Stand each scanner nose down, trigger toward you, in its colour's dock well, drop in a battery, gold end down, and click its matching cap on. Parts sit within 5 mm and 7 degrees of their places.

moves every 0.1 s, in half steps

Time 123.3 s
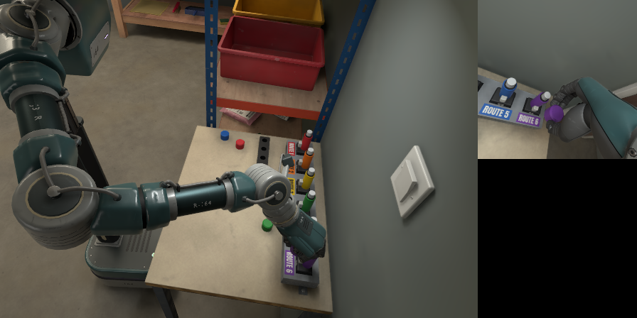C549 R549655322500600500592500462024t516526624i524565625m506565625r490541557l479541552e445591307

R572492512
R550504508500502498500
R524506504r500502499
hold
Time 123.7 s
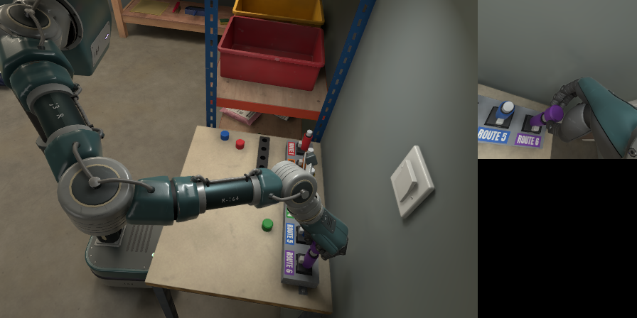C549 R558655323500600500592500461024t516526624i525564625m506565625r490543556l478542551e455594314

hold
hold
hold
hold
R498504502
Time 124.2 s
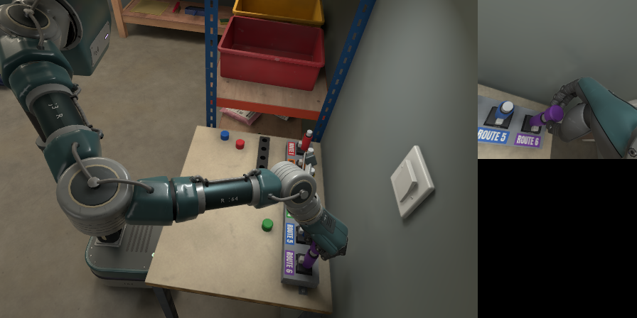C549 R558655323500600500592500461024t516526624i525564625m506565625r490543556l478542551e455594314

R496508502500500498500
R496514502
R496518502500500498500
R498520502500500498500
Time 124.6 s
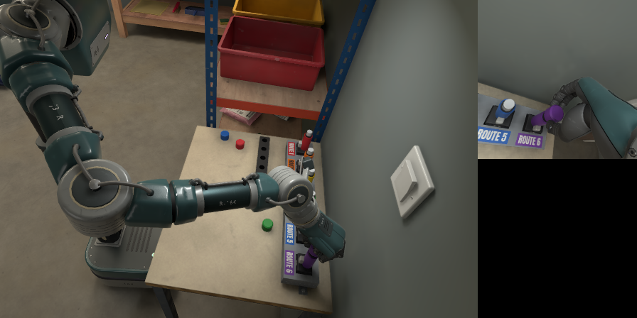C549 R558659323501600500592499461024t516526624i525564625m506565625r490543556l478542551e455595314

R498520502
R498516504
R498510504
R498504502
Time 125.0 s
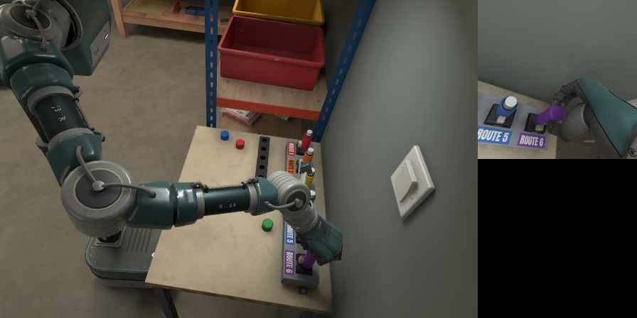C549 R558662323502600500592499461024t516526624i524564625m506565625r490543556l478542551e455597314

R498500502
hold
hold
R498508502t502526491i497486495m500488495
R498518502t503531489i497483494m499485494
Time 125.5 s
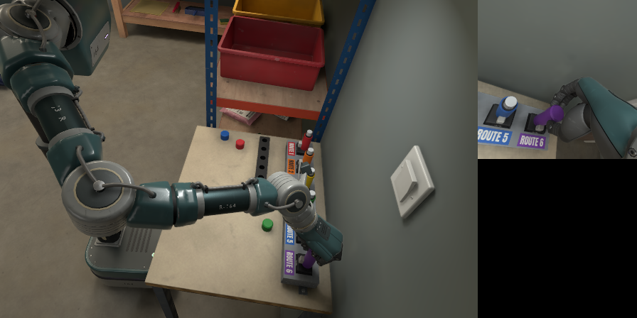C549 R558662323502600500592498461023t515526624i524564625m506564625r490543556l478542551e455597315

R496526502t503533488i497482494m499484494
R496532502
R496532502i497484494
R496532502500500502500
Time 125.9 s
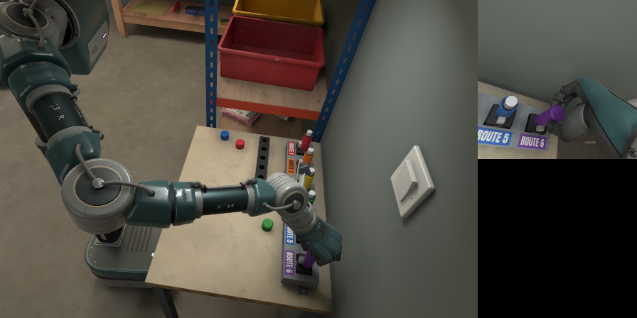C549 R558663323503600501592497461022t515526624i524563625m505563624r490543556l478542551e455598315

hold
hold
R496540502
R496548502
R496550502
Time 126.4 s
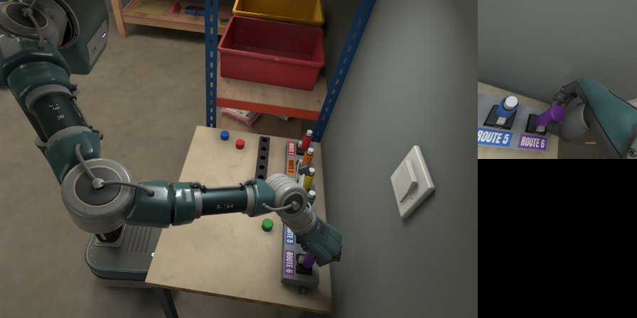C549 R558663323504600501592497461022t514525624i524562624m505563624r490543556l478542551e455598315

R496552502
R496548502
R496542502e500504502
R496526502
